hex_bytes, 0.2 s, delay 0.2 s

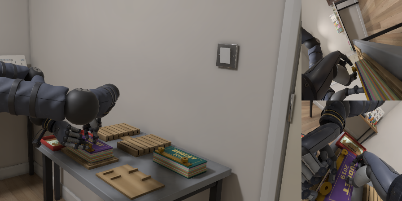R -216 412 1165, 0 100 1, -64 -1 77, 24, tips 15 21 124, 15 76 126, 7 43 75, -10 40 66, -21 39 59. L -217 408 1082, 92 34 16, -18 0 98, 11, tips 17 -33 122, 14 -74 124, 6 -44 64, -10 -42 57, -22 -41 51. Base. Camera 482, 1 21 98, 100 -4 0

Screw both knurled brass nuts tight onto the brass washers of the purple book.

800800800800800800B2580D7FD7FD7FD7F180A800800800800800800800800800800800800800800800B348097BA80980C80D8088008128398008008007F27FB7FC800800800
